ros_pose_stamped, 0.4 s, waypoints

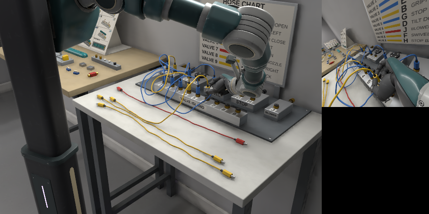R 416 -299 84, -8 83 -55, 99 13 4, 1, tips 18 35 106, 19 58 108, 6 45 62, -10 43 55, -22 41 51. Base. Camera -656 -643 600, 79 39 -46, 43 -90 -2
pose: {position: {x: 0.4162, y: -0.2986, z: 0.0836}, orientation: {x: -0.574, y: -0.668, z: -0.326, w: 0.344}}
gripper: {position: 0.0012}
thumb: {thumb_x: 0.0177, thumb_y: 0.0355, thumb_z: 0.1057}
index: {index_x: 0.0193, index_y: 0.0584, index_z: 0.1076}
middle: {middle_x: 0.0063, middle_y: 0.0450, middle_z: 0.0622}
ring: {ring_x: -0.0099, ring_y: 0.0433, ring_z: 0.0553}
little: {little_x: -0.0217, little_y: 0.0415, little_z: 0.0508}
base: {forward: 0.0000, left: 0.0000, turn_left: 0.000}

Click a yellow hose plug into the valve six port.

pose: {position: {x: 0.4176, y: -0.2952, z: 0.0769}, orientation: {x: -0.574, y: -0.668, z: -0.326, w: 0.344}}
gripper: {position: 0.0000}
thumb: {thumb_x: 0.0189, thumb_y: 0.0439, thumb_z: 0.1015}
index: {index_x: 0.0203, index_y: 0.0500, index_z: 0.1032}
middle: {middle_x: 0.0063, middle_y: 0.0443, middle_z: 0.0623}
ring: {ring_x: -0.0104, ring_y: 0.0429, ring_z: 0.0557}
little: {little_x: -0.0212, little_y: 0.0415, little_z: 0.0512}
base: {forward: -0.0001, left: 0.0000, turn_left: 0.000}
